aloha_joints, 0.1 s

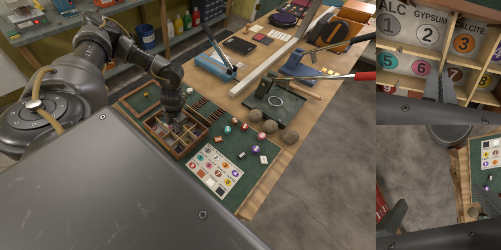R joints 131 37 -85 143 -79 42 -158, 325 -209 415, 0 0 -100, 0 100 0, 110. L joints 82 57 -116 118 -62 -19 -35, 380 376 43, 0 0 -100, -4 -100 0, 3. Torso joints 876. Base. Head 42 55. Camera 103 48 681, 42 38 -82, 67 -74 0
[1.435, 1.003, -2.029, 2.059, -1.086, -0.323, -0.619, 0.03, 2.280, 0.637, -1.487, 2.493, -1.370, 0.737, -2.753, 1.00, 0.876, 0.000, 0.000, 0.000, 0.733, 0.965]

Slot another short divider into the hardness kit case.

[1.433, 1.002, -2.030, 2.057, -1.084, -0.325, -0.619, 0.18, 2.280, 0.636, -1.487, 2.491, -1.371, 0.738, -2.754, 1.00, 0.876, 0.000, 0.000, -0.001, 0.733, 0.964]
